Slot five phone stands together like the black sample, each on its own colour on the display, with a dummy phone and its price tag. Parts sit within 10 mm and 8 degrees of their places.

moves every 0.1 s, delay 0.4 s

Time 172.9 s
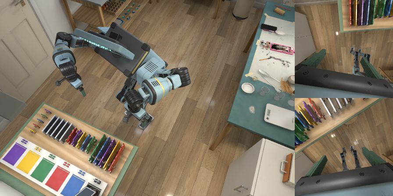C560 R387786436499600500427499568110e362749506 L482774379500600500427500568110e543735423

hold
R500496500e497505497 L500497500e502501497
R501489501e494510492 L501489501e504499493
R501482501e495508489 L501481501e505493492
R500478500e498502490 L500477500e503487494
R500479500e500498492 L500479500500500500500e502485495
R500487500e500501493 L500487499e502488496
R499496499e500506494 L499496499e500495496
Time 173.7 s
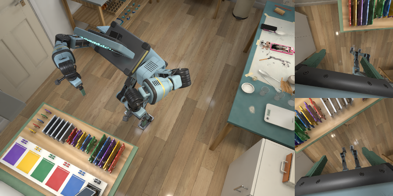C560 R387782436499600500427499568110e361751504 L482770379500600500427500568110e543735421

R499502499e500507496 Le499501497
hold
L500498500
hold
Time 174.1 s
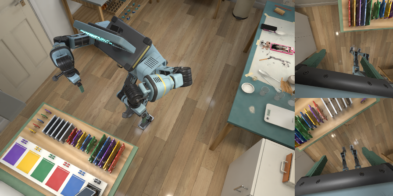C560 R387774436499600500427499568110e360751501 L482762379500600500427500568110e544729419

hold
B506501505
B517502514
B530504524
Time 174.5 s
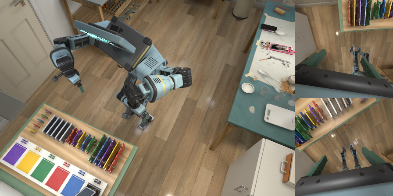C560 R387775436499600500427499568110e360753500 L482763379500600500427500568110e544730418

B541506533
B551508541
B557510547
B561511550
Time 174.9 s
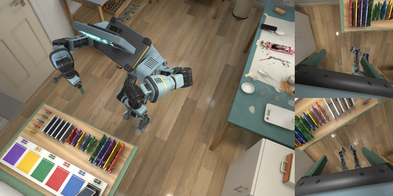C560 R387774431499600500425499566110e359753495 L484762377500600499425500566110e544730417

B561510551
B559510549
B554509544
B546508538
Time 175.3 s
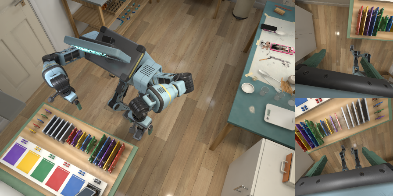C560 R387775400499600500417499556110e351753464 L490763359500600499417500556110e545730409

B536506530
B525504521
B513501511
hold
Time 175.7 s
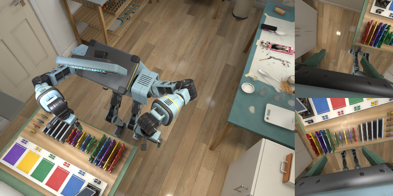C560 R392775367499600500410499543110e348753424 L500763341500600500410500543110e548730399

hold
hold
hold
R500501498
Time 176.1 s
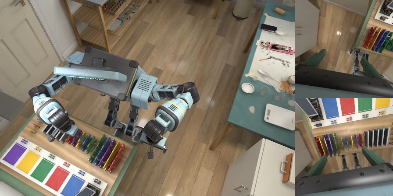C560 R396775355499600500408499538110e348753406 L505763335500600500408500538110e549730394

hold
hold
hold
hold
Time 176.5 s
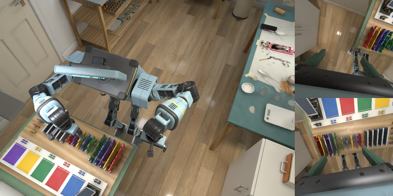C560 R396775356499600500408499538110e348753407 L505763336500600500408500538110e549730394

hold
hold
R502500500500500499500
R505501500500500497500
R507502499499501495500
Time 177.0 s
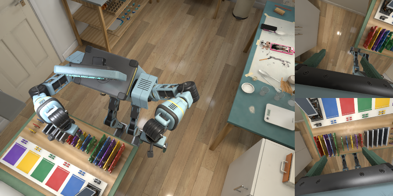C560 R396775356499600500408499538110e348753406 L505763336500600500408500538110e549730394

R510502499499501494500e497501501
R513501500499501492500e496499502
R516501500499502490500e495500502
R519501500500502488500e495501502
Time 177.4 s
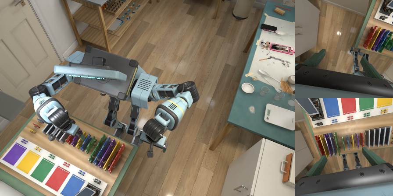C560 R397775356502600500408502538110e348753406 L505763336500600500408500538110e549730394

R522500501500503486500e495502501
R525497502501504484500e494502502
R527496502501504483500e494502502
R528493502502505481500e493503502
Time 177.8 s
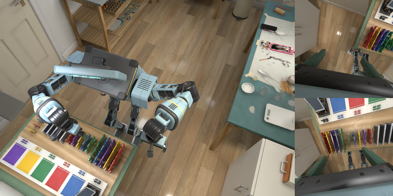C560 R404776356515599498410515541110e347753407 L505763336500600500408500538110e549730394

R529490504503506480500e492504502
R530487504505507478500e491504503
R530484504506508477500e491505503
R528480503508509476500e490505504
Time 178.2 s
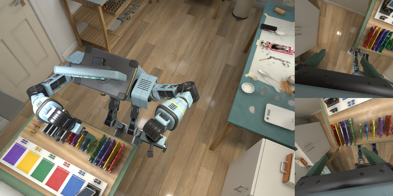C560 R415775356538592498418535546110e344754408 L505763336500600500408500538110e549730394

R527475503509510475500e490505504
R524472501511511474500e490505504
R520470500513512473500e489507504
R515467497515512473500e489505505
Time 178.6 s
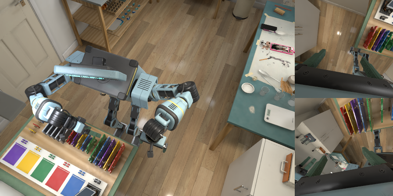C560 R428769358567575498440555558110e341756409 L505763336500600500408500538110e549730394

R510466493517513473500e489506505
R506466490518514473500e489507505
R500468486520515473500e490505505
R494470482521515473500e489506506
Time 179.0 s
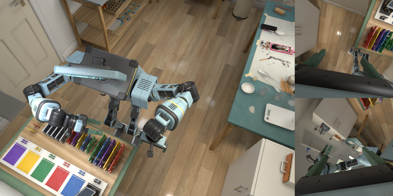C560 R438756359590544495475560576110e337758410 L505763336500600500408500538110e549730394

R487473479522516474500e489506506
R482479476523516474500e489507506
R477485473524516475500
R474492472525516476500
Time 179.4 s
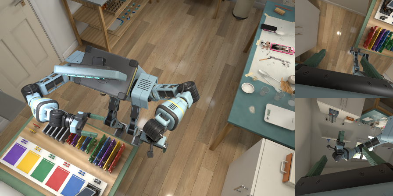C560 R440741354598508481515537592110e332760413 L505763336500600500408500538110e549730394

R470499471525517477500
R467506472525517478500
R465512473525517479500e491507506
R464520476525517480500e492508505
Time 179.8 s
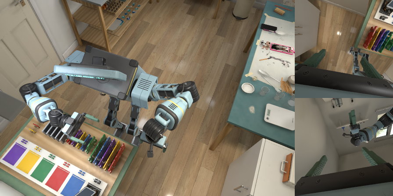C560 R432733343588483456543492590110e328762415 L505763336500600500408500538110e549730394

R464526479524517482500
R464529483523518484500
R464535486523517485500
R466536491522517486500
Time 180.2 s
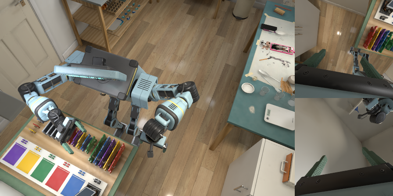C560 R417737331566479428552444564110e324764418 L505763336500600500408500538110e549730394

R468537495521516488500
R469537499520515490500
R472537503518515491500
R474535506516514492500
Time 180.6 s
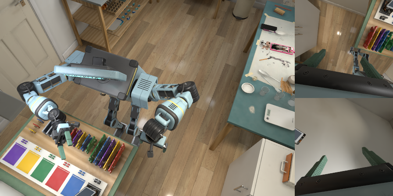C560 R401750324541495409546415526110e320767421 L505763336500600500408500538110e549730394

R477532508515513494500
R480529509514512495500
R483526510513510496500
R485523510511509496500
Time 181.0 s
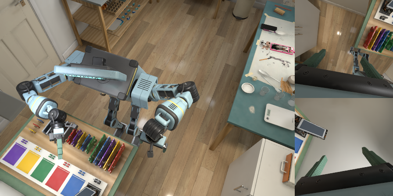C560 R388767324520518404534406490110e317768423 L505763336500600500408500538110e549730394

R487519509509507497500
R490516507507506498500
R492511506505505499500
R495507504504503499500
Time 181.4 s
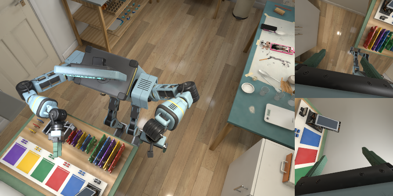C560 R379779328506536407523409466110e316769425 L505763336500600500408500538110e549730394

R497503502
R499501501
hold
hold
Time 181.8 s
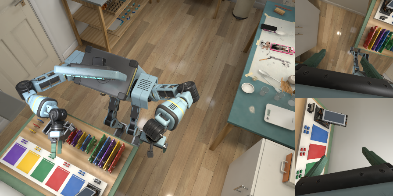C560 R375785331499545411517412456110e315770426 L505763336500600500408500538110e549730394

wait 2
L502501500500499500500
L506502501500498501500
L509503501499497502500
L512504501499495502500
L514506502499494502500
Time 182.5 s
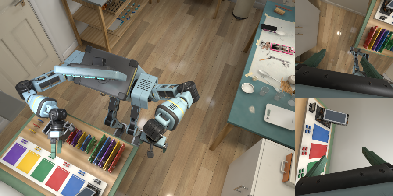C560 R375786332499546411516412455110e314770426 L505763336500600500408500538110e549730394

L516507502499493503500
L517510502499492504500
L517513503499492504500
L517515503500492504500
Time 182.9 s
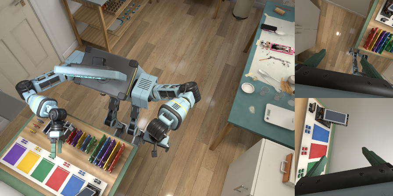C560 R375786332499546411516412455110e314770426 L508764336498600499406498534110e552733396

L515518503500492505500e517524506
L512521502501491506500e517527505
L509524501502492507500e516532502
L504528501503493508500e513535498
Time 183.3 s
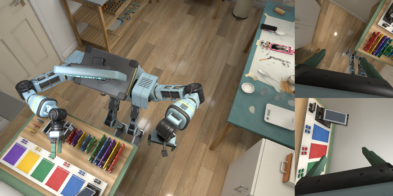C560 R375786332499546411516412455110e314770426 L515768337493600496403494523110e560741398

L497531500503494508500
L491531500504495508500
L484531500505496507500e503537487
L477532500506498507500e499536483
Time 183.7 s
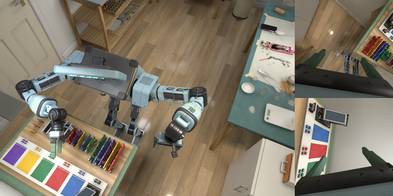C560 R375786332499546411516412455110e314770426 L521778338484599496402484510110e567753400

L470531500506500507500e495535479
L463527501506502507500e491534476
L457524503506503505500e487532473
L453521505505505504500e481525470
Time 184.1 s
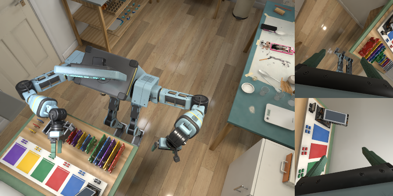C560 R375786332499546411516412455110e314770426 L517791338472596500404472501110e571770397

L449517507504507503500e477522468
L448512509503507501500e475516468
L448508511502508499500e471509467
L449506514501509498500e469504468
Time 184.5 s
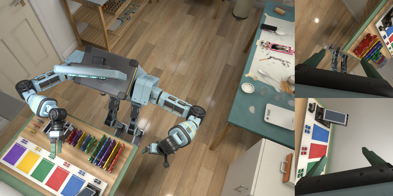C560 R375785331499545411516412455110e314770426 L501804338463592510407463500110e567785387

L452503516499509497500e468499470
L457502518498509496500e469495473
L460501519497508495500e468490475
L464501519496508494500e469487478
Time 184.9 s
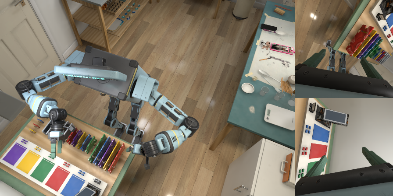C560 R375786332499546411516412455110e314770426 L478809342464591519408462509110e556792372

L468501519495508494500e470483481
L473500518494507494500e471482484
L478500517494506493500e471482486
L482501515494505493500e474481489
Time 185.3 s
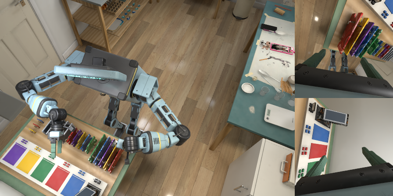C560 R375786332499546411516412455110e314770426 L459810350473594520408469522110e541790360

L485502513494504494500e478481492
L488502512494504494500e481481494
L492502510495503495500e482484496
L494501507495502496500e487488497
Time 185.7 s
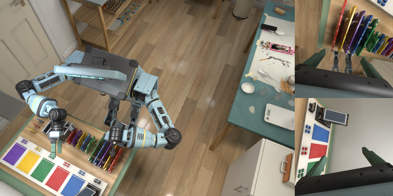C560 R375786332499546411516412455110e314770426 L447811358485598514408481535110e528783352

L495501505496502496500e487488498
L496500504497502497500e489489499
L498501503498501498500e494492499
Le498498501
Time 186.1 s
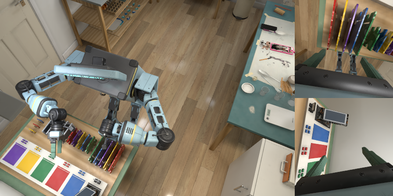C560 R375786332499546411516412455110e314770426 L441811364495600506409493541110e519774350

hold
L500500500500500500500
hold
hold
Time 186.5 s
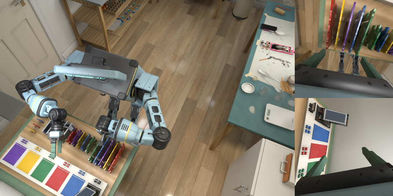C560 R375786332499546411516412455110e314770426 L440812366500600501410500543110e514770349

L500508500500500500460
L500517500500500500460
L500522500500500500460
L500522500500500500460
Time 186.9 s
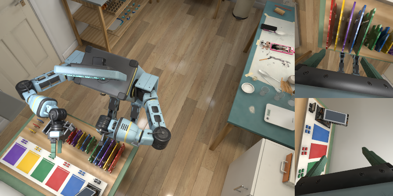C560 R375786332499546411516412455110e314770426 L440812366500600500410500543110e514770349

L500517500500500500460
L500510500500500500464
hold
hold
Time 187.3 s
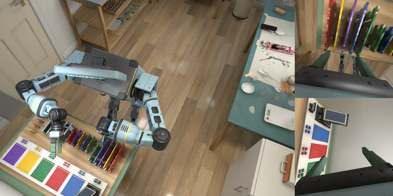C560 R375786332499546411516412455110e314770426 L439818366500600500410500544074e514773348

hold
hold
hold
R501499495501502498488 L500511500
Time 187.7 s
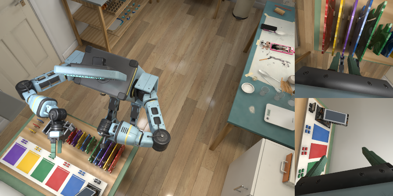C560 R375786332499546411516412455110e314770426 L439823366500600500410500544024e515776348

R502497490502504495500 L500523499499500500500
R502496487503505494500 L501529498
R502496488503505493500 L501529499499501501500
R501497491502504495500 L500522500
R501499495501502497500 L500512500
L500505500
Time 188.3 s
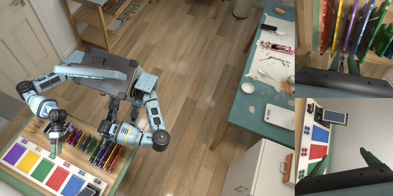C560 R375785330498547412512412453098e316770424 L439828365500600500410500544024e515779348

hold
hold
L500500499500500500476
hold
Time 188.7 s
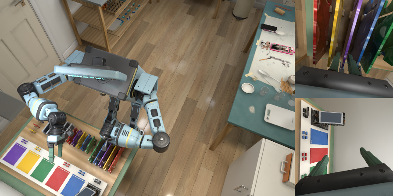C560 R376784325497550414502414450098e319769421 L440838365500600499410500544024e515784348

L500500500
hold
hold
hold
